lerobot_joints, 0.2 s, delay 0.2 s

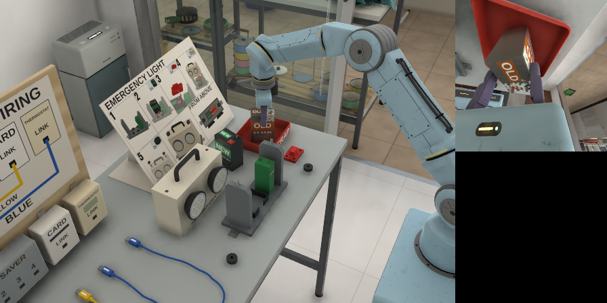R joints 25 48 17 69 -34 76 121, 666 -174 95, 1 1 -100, 50 -87 -1, 59. Torso joints 456. Camera 115 893 928, 42 -65 -64, -86 -51 -4
{"j1.pos": 24.8, "j2.pos": 47.8, "j3.pos": 16.6, "j4.pos": 69.5, "j5.pos": -34.0, "j6.pos": 75.8, "j7.pos": 120.8, "grip.pos": 82, "t1.pos": 456.5}

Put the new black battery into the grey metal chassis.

{"j1.pos": 23.9, "j2.pos": 45.3, "j3.pos": 16.5, "j4.pos": 65.0, "j5.pos": -35.9, "j6.pos": 84.2, "j7.pos": 120.9, "grip.pos": 82, "t1.pos": 456.7}
